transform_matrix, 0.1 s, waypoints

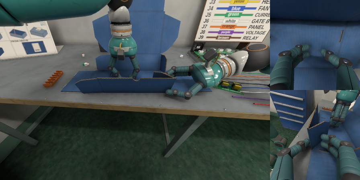R 426 -110 827, -4 92 -40, 97 14 21, 28, tips 0 -22 143, 12 23 145, -12 23 145. L 500 40 818, 1 1 -100, 2 100 1, 27, tips 0 23 144, 12 -21 145, -12 -21 145. Base. Head 0 42. Camera 190 0 1023, 74 0 -67, 0 -100 0
right matrix: -0.245 0.969 -0.044 0.426 0.374 0.136 0.917 -0.110 0.895 0.208 -0.395 0.827; gripper: 0.028; thumb: 0.000 -0.022 0.143; index: 0.012 0.023 0.145; middle: -0.012 0.023 0.145
left matrix: -1.000 0.015 0.012 0.500 0.016 1.000 0.005 0.040 -0.012 0.005 -1.000 0.818; gripper: 0.027; thumb: 0.000 0.023 0.144; index: 0.012 -0.021 0.145; middle: -0.012 -0.021 0.145
base: 0.000 0.000 0.000
head: 0.001 0.734

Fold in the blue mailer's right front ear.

right matrix: -0.230 0.973 -0.031 0.424 0.370 0.117 0.922 -0.103 0.900 0.201 -0.387 0.827; gripper: 0.037; thumb: 0.000 -0.027 0.144; index: 0.012 0.027 0.145; middle: -0.012 0.027 0.146
left matrix: -1.000 0.010 0.003 0.499 0.010 1.000 0.002 0.041 -0.003 0.002 -1.000 0.807; gripper: 0.034; thumb: 0.000 0.026 0.145; index: 0.012 -0.025 0.146; middle: -0.012 -0.025 0.146
head: 0.017 0.734
